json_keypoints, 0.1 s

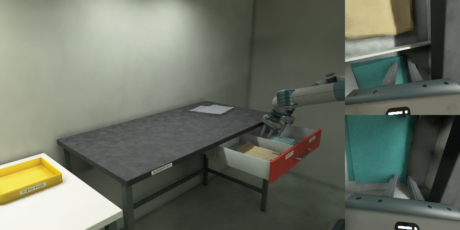R 721 -99 753, 36 0 -93, 93 0 36, 36. L 723 89 753, 36 0 -93, 93 0 36, 36. Base. Camera -104 1774 1432, 69 -67 -27, -70 -71 -2
{"right": {"points": [677.2, -99.2, 865.4, 694.3, -99.2, 743.3, 746.7, -99.3, 763.6]}, "left": {"points": [680.2, 89.5, 864.4, 749.4, 89.3, 762.5, 697.5, 89.6, 742.5]}, "base": [0.0, 0.0, 0.000]}

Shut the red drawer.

{"right": {"points": [683.2, -98.7, 873.6, 697.4, -98.4, 751.2, 750.2, -98.6, 770.2]}, "left": {"points": [685.5, 89.7, 873.2, 752.7, 89.5, 770.0, 700.4, 89.8, 750.9]}}
